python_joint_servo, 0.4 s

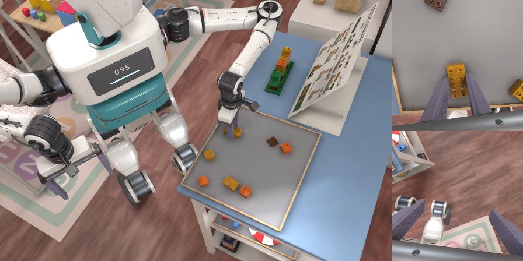R joints -25 135 41 117 129 -79 48, 369 -241 990, 0 0 -100, 0 -100 0, 128. L joints 79 68 -89 130 -99 86 -83, 338 265 787, 0 0 -100, 57 -82 0, 30. Torso joints 269. Camera 932 -99 1829, -53 20 -82, 50 86 -11
right.servo_j([-0.433, 2.355, 0.714, 2.034, 2.254, -1.376, 0.840])
right.gripper.move(0.128)
left.servo_j([1.387, 1.188, -1.552, 2.276, -1.725, 1.500, -1.442])
left.gripper.move(0.030)
torso.move(0.269)

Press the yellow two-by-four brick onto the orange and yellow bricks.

right.servo_j([-0.432, 2.355, 0.715, 2.035, 2.254, -1.376, 0.841])
left.servo_j([1.437, 1.238, -1.501, 2.302, -1.644, 1.556, -1.428])
left.gripper.move(0.020)
